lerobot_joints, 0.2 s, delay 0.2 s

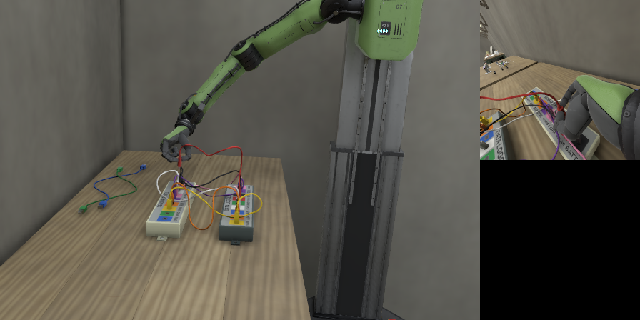R joints -29 56 50 32 120, 306 -608 125, 57 45 -69, 62 -78 0, 2, tips 17 35 107, 18 59 108, 7 45 62, -10 43 55. Torso joints 921. Base. Camera 1701 -239 543, -95 -13 -27, -14 99 4
{"j1.pos": -29.2, "j2.pos": 56.1, "j3.pos": 50.3, "j4.pos": 32.1, "j5.pos": 120.5, "grip.pos": 2, "thumb_x.pos": 16.8, "thumb_y.pos": 34.9, "thumb_z.pos": 106.6, "index_x.pos": 18.2, "index_y.pos": 58.6, "index_z.pos": 107.9, "middle_x.pos": 6.6, "middle_y.pos": 45.4, "middle_z.pos": 62.0, "ring_x.pos": -9.9, "ring_y.pos": 43.3, "ring_z.pos": 55.2, "t1.pos": 920.7, "forward.pos": 0.0, "left.pos": 0.0, "turn_left.pos": 0.0}

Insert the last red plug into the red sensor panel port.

{"j1.pos": -29.2, "j2.pos": 56.2, "j3.pos": 50.3, "j4.pos": 32.1, "j5.pos": 120.6, "grip.pos": 0, "thumb_x.pos": 17.8, "thumb_y.pos": 43.8, "thumb_z.pos": 101.7, "index_x.pos": 19.5, "index_y.pos": 50.6, "index_z.pos": 103.7, "middle_x.pos": 6.6, "middle_y.pos": 45.4, "middle_z.pos": 62.0, "ring_x.pos": -9.9, "ring_y.pos": 42.8, "ring_z.pos": 55.1, "t1.pos": 876.3, "forward.pos": -0.1, "left.pos": 0.0, "turn_left.pos": 0.0}
